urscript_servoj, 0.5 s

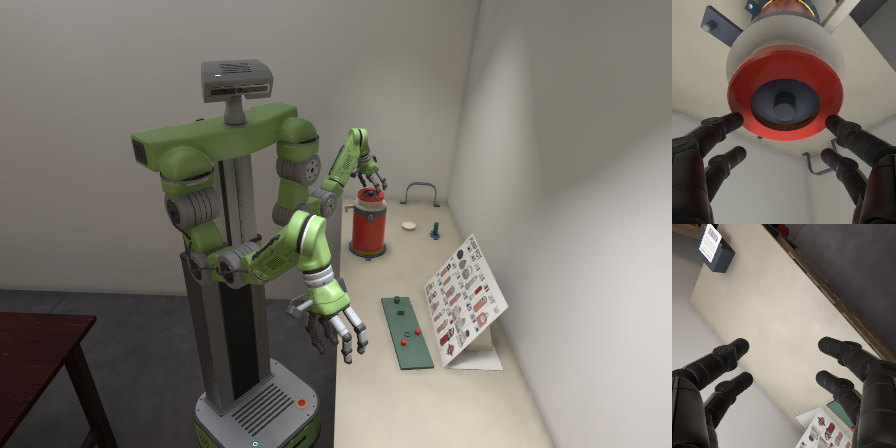R joints 3 22 81 34 122 146 -57, 640 -223 427, 40 -2 -91, -91 7 -41, 64, tips 19 -40 146, 18 40 146, -18 40 146, -18 -40 146. L joints 98 -14 85 62 135 141 18, 52 674 312, 10 40 -91, -97 24 0, 76, tips 19 46 147, 18 -46 147, -18 -46 147, -18 46 147. Torso joints 722. Base. Camera 1053 -722 1086, -57 66 -49, 75 67 2
servoj([0.0496, 0.3789, 1.4083, 0.5848, 2.1215, 2.5524, -1.0015]) # right
rq_move(126) # right
set_thumb([0.019, -0.040, 0.146]) # right
set_index([0.018, 0.040, 0.146]) # right
set_middle([-0.018, 0.040, 0.146]) # right
set_ring([-0.018, -0.040, 0.146]) # right
servoj([1.7159, -0.2518, 1.4766, 1.0852, 2.3571, 2.4548, 0.3159]) # left
rq_move(101) # left
set_thumb([0.019, 0.046, 0.147]) # left
set_index([0.018, -0.046, 0.147]) # left
set_middle([-0.018, -0.046, 0.147]) # left
set_ring([-0.018, 0.046, 0.147]) # left
set_torso([0.722])
set_base([0.000, 0.000, 0.0000])

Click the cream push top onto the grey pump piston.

servoj([0.0495, 0.3826, 1.4059, 0.5829, 2.1219, 2.5522, -1.0012]) # right
rq_move(125) # right
set_ring([-0.018, -0.041, 0.146]) # right
servoj([1.5688, -0.2131, 1.5234, 1.0485, 2.1839, 2.5913, 0.3271]) # left
set_index([0.018, -0.047, 0.147]) # left
set_ring([-0.018, 0.045, 0.147]) # left
set_base([0.000, 0.000, 0.0001])
